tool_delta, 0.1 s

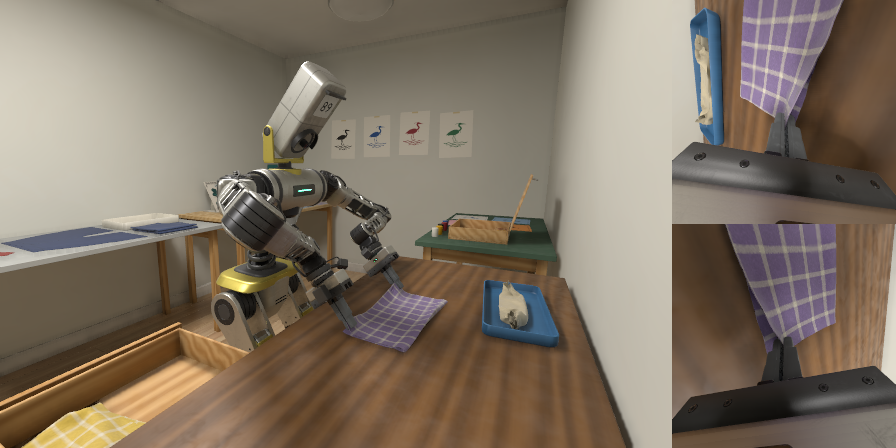R 35 377 771, 54 80 -28, 68 -60 -43, 2. L 200 376 1028, 55 73 -41, -62 68 39, 2. Base. Camera 1203, 0 17 99, 100 0 0

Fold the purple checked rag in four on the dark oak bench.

R500501500500500500512 L500500500500500500512 B500500500
